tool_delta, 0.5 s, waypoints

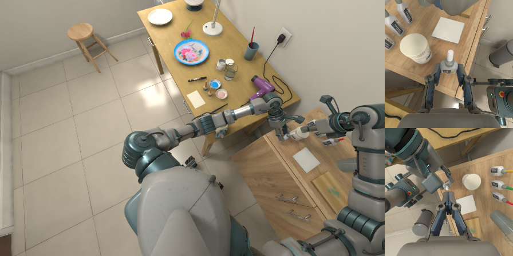R 484 551 205, -3 98 20, 98 -1 21, 0. L 469 676 218, 53 67 -51, -69 -1 -72, 36. Base. Camera 737, 0 93 36, 100 1 0

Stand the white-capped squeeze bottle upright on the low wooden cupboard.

R496498549500495501500 L486500511500500500496 B500500500
